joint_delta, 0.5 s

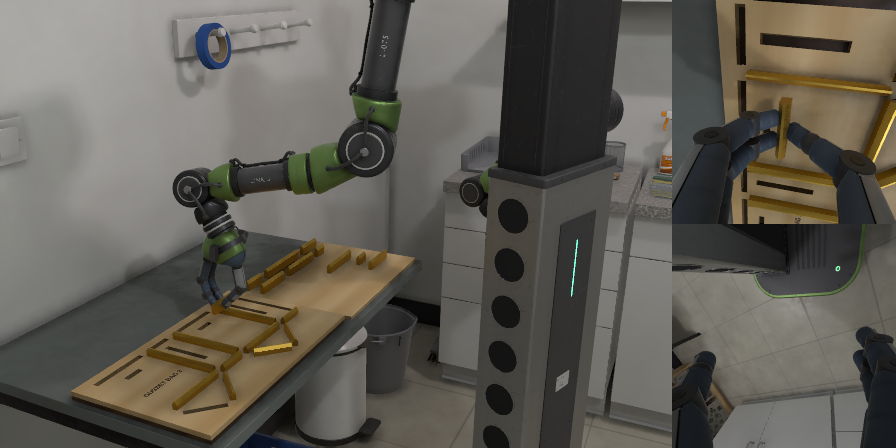R joints 0 -28 84 0 -112 0, 71 -221 804, -28 0 -96, 96 0 -28, 126, tips 0 -75 146, 12 74 147, -12 74 147. L joints 38 1 80 -10 -112 -19, 337 438 873, 12 3 -99, -93 -35 -12, 3, tips 0 9 144, 12 -11 146, -12 -11 146. Torso joints 827. Base. Camera -803 1182 1484, 70 -64 -32, -68 -73 -1

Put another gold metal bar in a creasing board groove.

R500500500500500500500i500500500m500500500 L614693230435592406497t500476486i500523489m500523488 B500500500
